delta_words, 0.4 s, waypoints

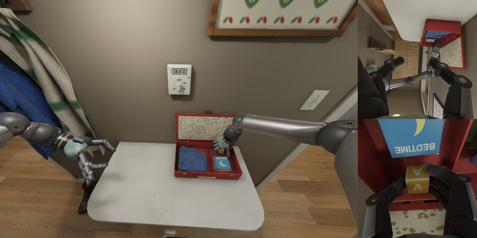R 280 660 484, 1 96 26, -100 0 5, 36, tips 0 -27 145, 23 25 146, 0 27 147, -23 26 146. L -300 446 286, 82 57 -3, 5 -1 100, 49, tips 0 34 145, 23 -103 129, 0 -32 147, -23 -102 129. Base. Camera 723, 0 64 77, 100 0 0

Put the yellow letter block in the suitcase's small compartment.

R down 9 close 15t500508498i500496499m500494499r500495499 L left 1 down 1 tipaway 0 open 1t500500500i500500500m500500500r500500500 B500500500
